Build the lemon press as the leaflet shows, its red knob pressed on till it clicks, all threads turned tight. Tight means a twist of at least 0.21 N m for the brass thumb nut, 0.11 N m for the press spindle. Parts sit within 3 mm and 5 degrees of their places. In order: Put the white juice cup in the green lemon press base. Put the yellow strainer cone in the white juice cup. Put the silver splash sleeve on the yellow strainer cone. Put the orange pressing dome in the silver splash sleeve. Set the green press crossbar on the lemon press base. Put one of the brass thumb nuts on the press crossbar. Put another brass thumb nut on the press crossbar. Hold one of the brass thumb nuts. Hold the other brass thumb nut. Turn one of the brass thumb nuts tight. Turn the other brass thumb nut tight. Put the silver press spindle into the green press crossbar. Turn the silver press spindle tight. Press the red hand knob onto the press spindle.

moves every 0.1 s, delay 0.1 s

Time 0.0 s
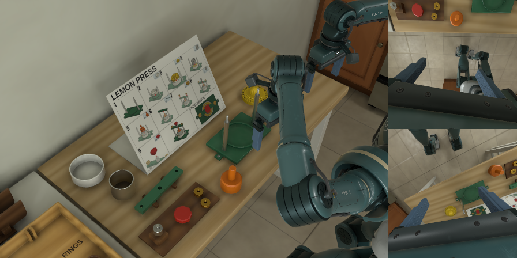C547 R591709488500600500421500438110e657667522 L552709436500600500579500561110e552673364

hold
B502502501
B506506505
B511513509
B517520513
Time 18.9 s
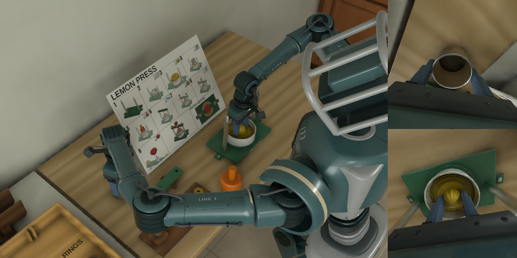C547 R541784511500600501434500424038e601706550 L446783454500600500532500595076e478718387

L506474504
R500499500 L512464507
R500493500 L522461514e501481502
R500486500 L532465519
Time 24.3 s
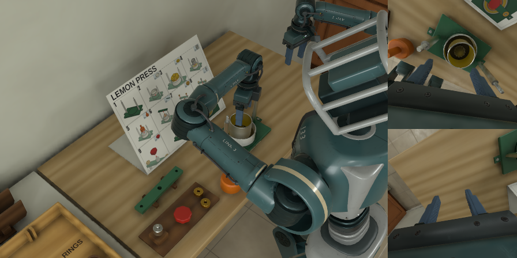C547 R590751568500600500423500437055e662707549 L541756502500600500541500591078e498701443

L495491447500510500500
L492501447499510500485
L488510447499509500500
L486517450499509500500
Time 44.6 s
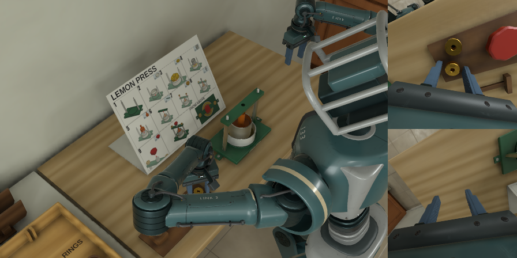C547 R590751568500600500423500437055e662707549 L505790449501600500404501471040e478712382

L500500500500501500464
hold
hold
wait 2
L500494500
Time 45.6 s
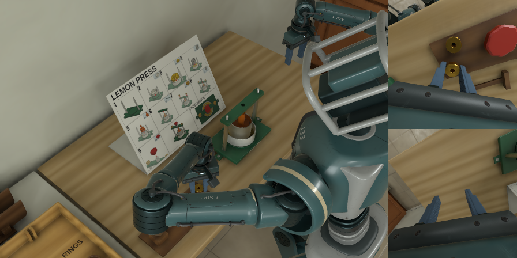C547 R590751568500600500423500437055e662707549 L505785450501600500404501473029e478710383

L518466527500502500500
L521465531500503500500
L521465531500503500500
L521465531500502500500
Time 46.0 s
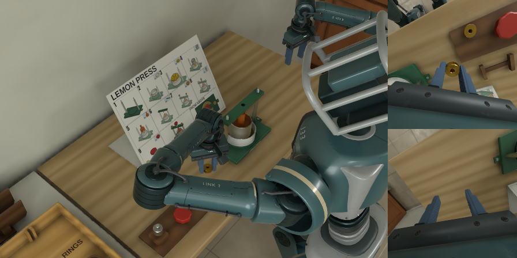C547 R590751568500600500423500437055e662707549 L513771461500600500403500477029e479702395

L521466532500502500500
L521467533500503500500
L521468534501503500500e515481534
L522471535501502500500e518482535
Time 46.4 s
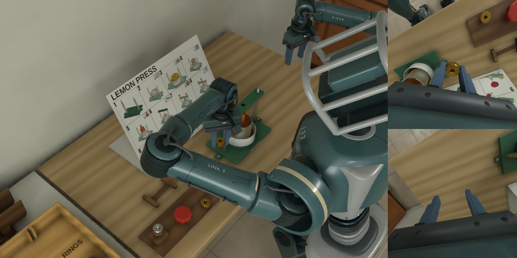C547 R590751568500600500423500437055e662707549 L522756475500600500402500480029e483695411

L523474537501502500500e520486536
L523478539500503500500e523490538
L524481541500503500500e526492539
L525484541500502500500e528494537
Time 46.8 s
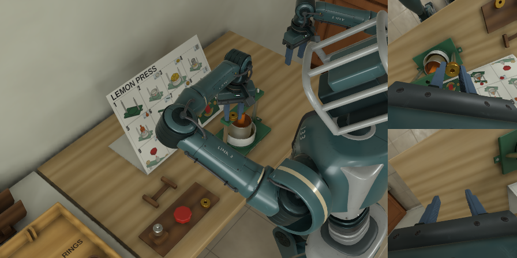C547 R590751568500600500423500437055e662707549 L532745491500600500401500484029e492688427

L526486542501502500500
L526488542501503500500
L527489541501503500500
L526491540501502500500
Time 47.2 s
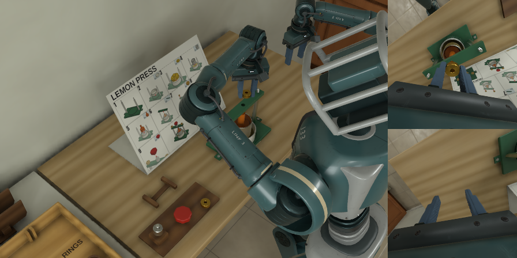C547 R590751568500600500423500437055e662707549 L544738509500600500401500488029e506687444

L525495538501502500500
L518503529501502501500
L511509518
L504507508501501500500
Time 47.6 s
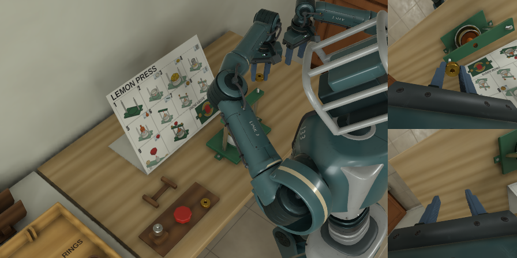C547 R590751568500600500423500437055e662707549 L554736524501600500400501491029e523689457

hold
L499500501
hold
hold
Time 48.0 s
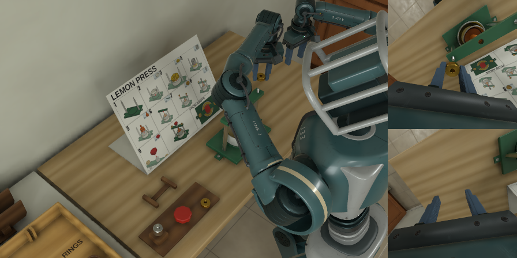C547 R590751568500600500423500437055e662707549 L556738527500600501400500492029e524690458

L499510500
L499520500
L499520500
L499514500
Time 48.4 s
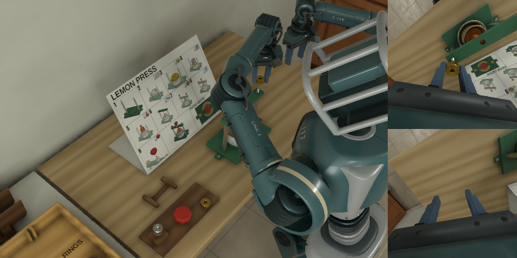C547 R590751568500600500423500437055e662707549 L555743527500600500400500492029e523692459

L500511499
L500511499
L500510500
L500508500
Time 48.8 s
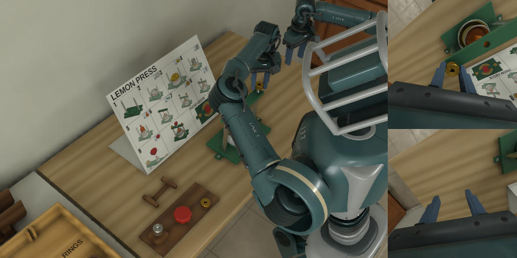C547 R590751568500600500423500437055e662707549 L555748527500600501400500492029e522695459

hold
L500502500
hold
hold
L500502500500520500500
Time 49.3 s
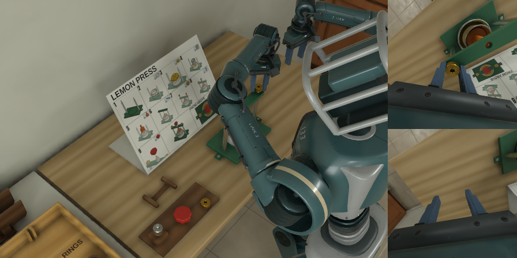C547 R590751568500600500423500437055e662707549 L555750527500600501400500492029e522695459

L500502500500540501500
L500502500500547501500
L500502500500548501500
L500502500500548501500
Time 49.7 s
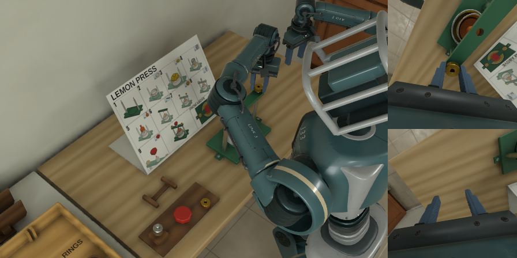C547 R590751568500600500423500437055e662707549 L555750527500600500404500529029e522697460

L500502500500548501500
L500502500500548501500
L500502500500546500500
L500502500500536500500
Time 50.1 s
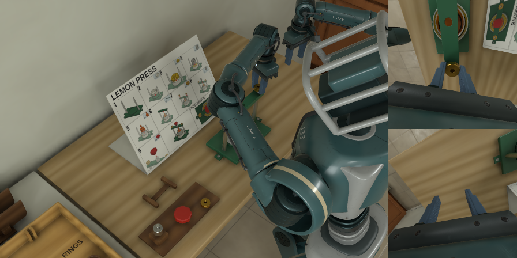C547 R590751568500600500423500437055e662707549 L555750527500600500447500585028e521699460

L500502500500524500513
L500502500500513500500
hold
hold
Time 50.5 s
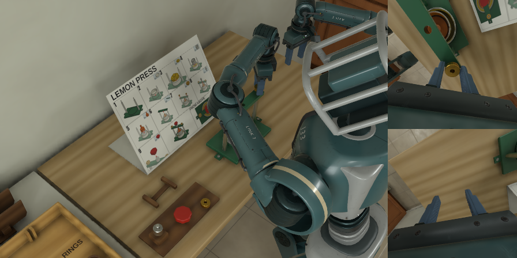C547 R590751568500600500423500437055e662707549 L555750527501600499490501600034e521700460

hold
hold
L500499500
L500495500
L500491500
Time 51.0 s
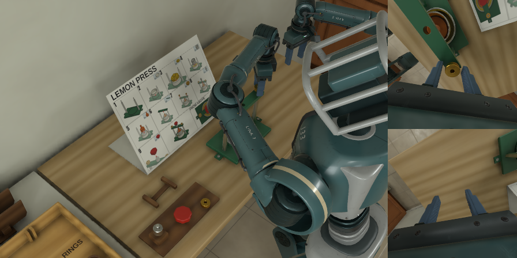C547 R590751568500600500423500437055e662707549 L555751527500600499492501600041e521700460

L501486500
L500483499
L497486491500496500500
L494491481500490500500
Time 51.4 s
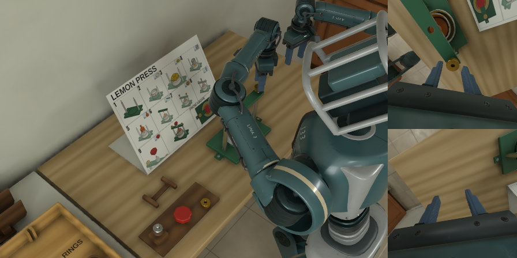C547 R590751568500600500423500437055e662707549 L555745527500600499492501600041e522698460

L490495469500486500500
L487498461500483500500
L486501457500482499500
L486504456499481499503e467493468
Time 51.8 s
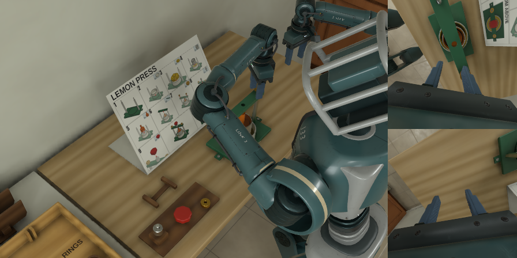C547 R590751568500600500423500437055e662707549 L550742512500600500470500595041e510694452

L484507456499481500500
L483509457499481500500
L482511458499481499500
L482514460499481499500
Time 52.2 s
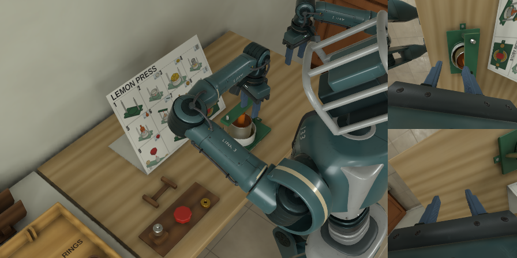C547 R590751568500600500423500437055e662707549 L544745496500600501447500585044e497692437

L481516461499481500500
L480517462499482500500
L479518463499482500500
L479520464499481500500
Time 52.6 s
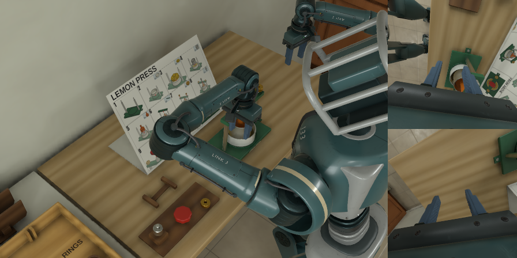C547 R590751568500600500423500437055e662707549 L534753477500600500423500564044e487694421

L479521464499481500500e487507460
L479521465500482500500e489509458
L479522466500482500500e491512458
L479523467499482500500e493513458
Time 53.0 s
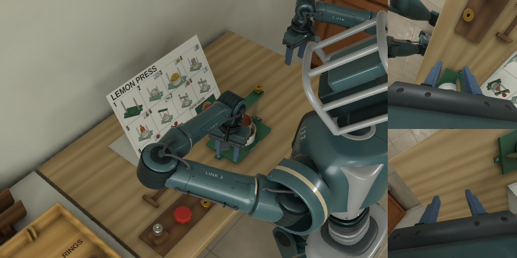C547 R590751568500600500423500437055e662707549 L525762461500600501408500539044e481698403

L479524467499482500500e497513459
L479525467499481500500
L480527469500481500500
L481527472500483500500
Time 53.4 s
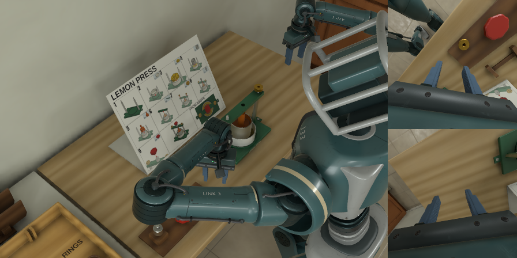C547 R590751568500600500423500437055e662707549 L516773447501600500401501512044e479705384

L486524479499486500500
L492520488499490501500
L497511495500495501500
L499503498
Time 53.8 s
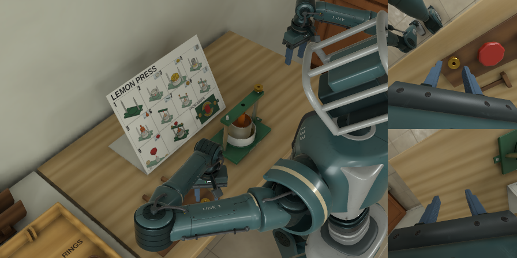C547 R590751568500600500423500437055e662707549 L511783439500600500400500493044e480711372

L500500500500500500500
L500500500
L500501500
L499509500500499500500
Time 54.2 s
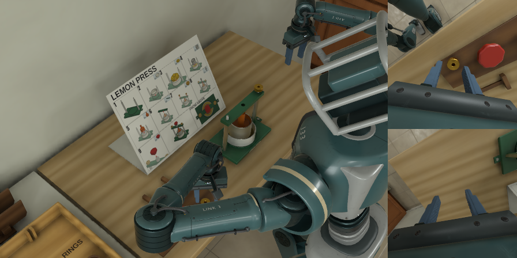C547 R590751568500600500423500437055e662707549 L511783439500600500400500492044e480712372

L498516501500498500500
L498517501
L500514500500500500460
L500508500500501500460
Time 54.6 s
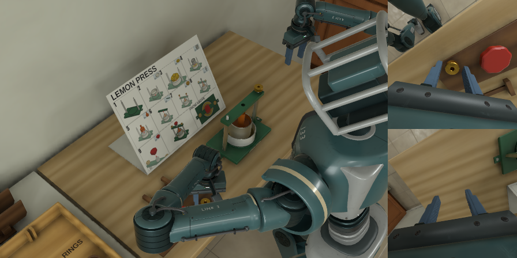C547 R590751568500600500423500437055e662707549 L510789439500600500400500491044e480714373

L500503500500501500461
L500500500500501500500
hold
hold
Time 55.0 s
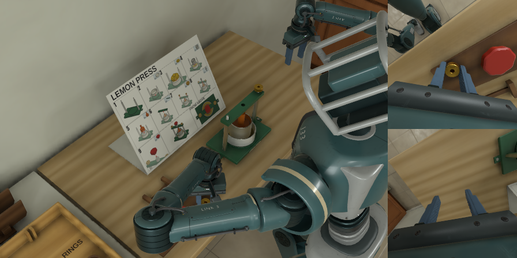C547 R590751568500600500423500437055e662707549 L510790439500600500400500492029e480715373

R492497491500498500500 L500494500
R482493480500495500496 L500488502500499500500
R474489471500492500500e481485505 L501480508500494500500e498488506
R469487465500491500492e476481506 L503473516500488500500e498484514
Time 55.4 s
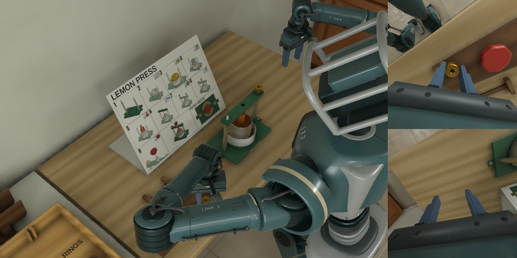C547 R585749562500600500426500433051e659706550 L510787440501600500400501490029e480714373

R468485463500490500500e471481506 L504469524500484500500e498483524
R467486462499489500500e468483505 L505468529500482500500
R466487461499490500500e465482503 L506468531500481500500
R466489461500490500500e463482501 L506468532500480500500
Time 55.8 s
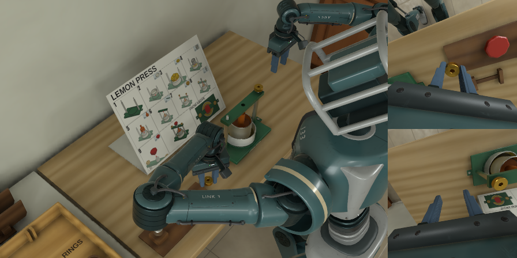C547 R571743546501600500437500422047e647697552 L512773450500600500406500466029e479707382

R467491462500490501500e462484499 L506469532500481500500
R469496465499490501500e464487498 L507469532500481500500
R477505474499492500500 L508469532500481500500
R487511485500495500500 L509470533500481500500
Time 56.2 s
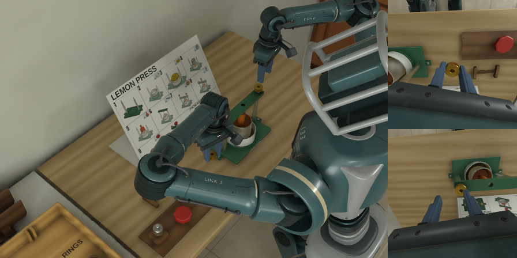C547 R557740530500600500450500414047e630690552 L515759464500600500420500440029e480699396

R494509494 L511471533500481500500
L512472533500481500500
L513473533501481500500
L514473533501481500500
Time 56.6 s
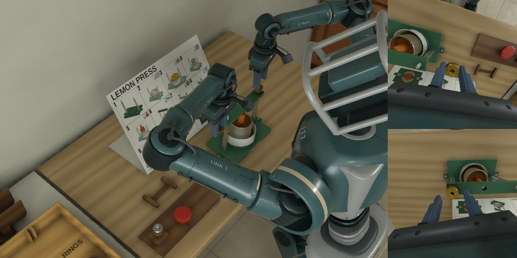C547 R555743527500600500452501412047e625690552 L520748477500600500438500422029e484691411

L514475533500482500500
L514480531500483500500
L510492524500487500500
L506502515501491500500
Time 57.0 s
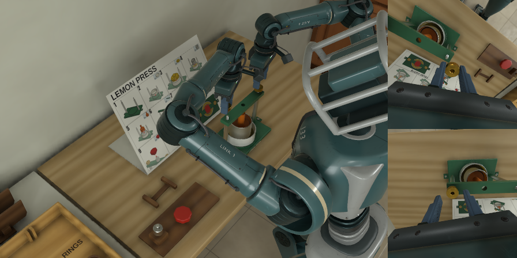C547 R555743527500600500452500412047e626690552 L526738491500600500461500408029e492685424

L503504507
R500500499500499500500 L501501502500499500500
hold
hold
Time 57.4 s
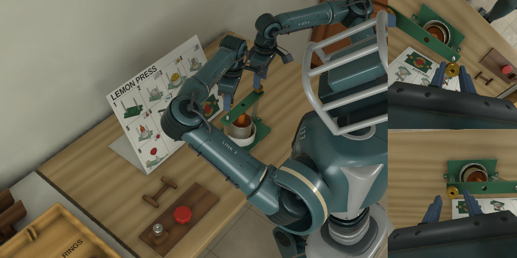C547 R555743527500600500453500412047e626690552 L528738495500600500469500405029e494684428

R500509501500499500500 L500510498
R499518502500498500500 L500520497
R499519501 L500520498
R499515500500500500460 L500515499e499503500
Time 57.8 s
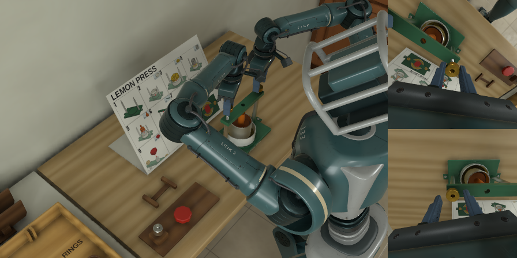C547 R555747527500600500454500411047e625692553 L528742494500600500469500405029e493686428

R500508500500501500460 L501512500
R501503500500502500460 L501510500
R500500500500502500464 L500510500
L500509499
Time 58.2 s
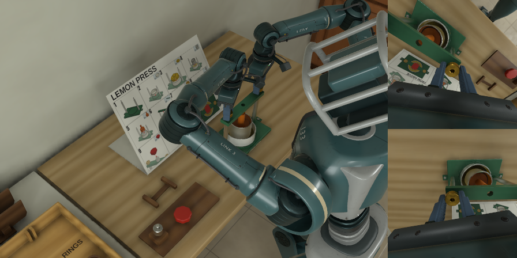C547 R554751527500600500453500412028e625694553 L528748494500600500469500405029e493688428

L500505500
hold
hold
R500500500500514500500 L500503499500519500500
R500500500500528500500e501493498 L500503499500538500500
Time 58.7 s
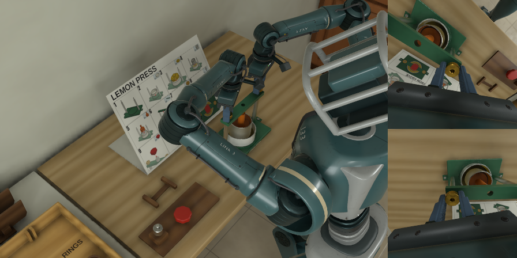C547 R554751527500600500452500412028e625694553 L528750495500600501469501405029e492689428

R500500500500533500500 L500503499500545500500
R500500500500533500500 L500503499500546500500
R500500500500533500500 L500503499500547500500
R500500500500533500500 L500503499500547500500
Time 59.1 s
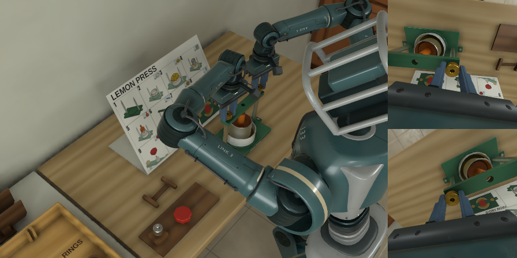C547 R554751527500600500418500442027e625692552 L528750495500600500420501440029e491692429

R500500500500534500500e501494498 L500503499500546501500
R500500500500533500500 L500503499501544500500
R500500500500527500500 L500503499500535500500
R500500500500520500500 L500503499500524500500
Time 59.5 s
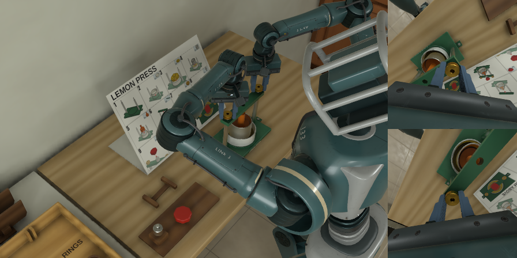C547 R554751527500600500401500489027e625690552 L527750494500600501400500503029e490696429

R500500500500511500500 L501503499500513500500
hold
hold
R500500500500499500514 L501503499499499500512
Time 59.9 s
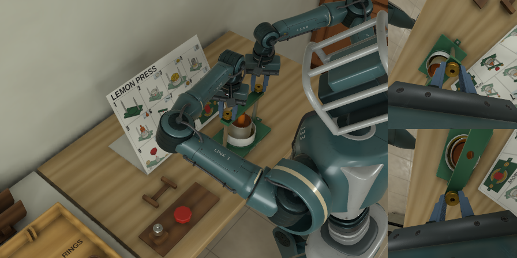C547 R554751527500600500400500508027e625690552 L527750494500600501403500525029e490697429

R500500500500497500500 L501503499499495500500
R500500500500491500500 L500502500500477500500
R500500500500486500500 L500499500500459500500e502490498
R500500500500484500500 L500499500500451500500
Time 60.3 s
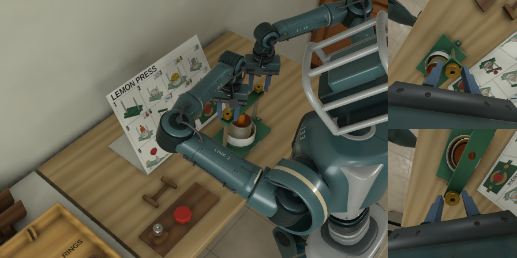C547 R554751527500600500400500501041e625690552 L528751494500600500401500510041e490697429

R500500500500484500500 L500499500500449500500
R500500500500484500500 L500499501500449500500
R500500500500484500500e500499500 L500499501499449500500
R500500501500484500500 L500499500500449499500
